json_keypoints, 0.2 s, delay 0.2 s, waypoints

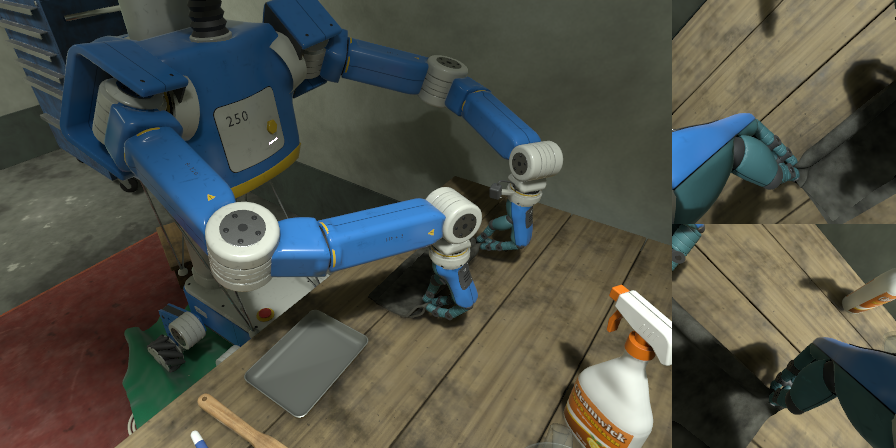R 555 11 57, -56 2 -83, 83 -2 -56, 0, tips 14 34 125, 22 48 125, 4 47 124. L 563 238 54, -69 2 -72, -72 2 69, 0, tips 15 -34 125, 22 -49 125, 4 -44 124. Base. Camera 809 -556 685, -53 62 -58, 79 61 -6
{"right": {"points": [622.0, 9.0, 156.2, 546.5, 11.2, 62.4, 563.1, 10.7, 51.2], "thumb": [14.4, 33.8, 125.0], "index": [21.7, 47.8, 124.9], "middle": [4.0, 47.1, 124.5]}, "left": {"points": [645.8, 235.8, 140.8, 555.3, 237.9, 61.4, 569.7, 237.5, 47.5], "thumb": [14.8, -34.3, 125.2], "index": [21.6, -49.3, 125.3], "middle": [3.9, -44.3, 124.3]}, "base": [0.0, 0.0, 0.000]}

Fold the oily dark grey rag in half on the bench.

{"right": {"points": [644.0, 8.8, 128.7, 569.3, 11.2, 34.3, 586.0, 10.7, 23.2], "thumb": [20.5, 77.4, 101.7], "index": [17.1, 21.3, 109.3], "middle": [4.9, 34.5, 117.1]}, "left": {"points": [668.6, 235.7, 112.9, 578.1, 237.9, 33.4, 592.5, 237.5, 19.5], "thumb": [20.6, -77.9, 101.8], "index": [17.6, -23.1, 110.4], "middle": [5.8, -33.3, 117.1]}, "base": [-0.2, 0.2, 0.000]}
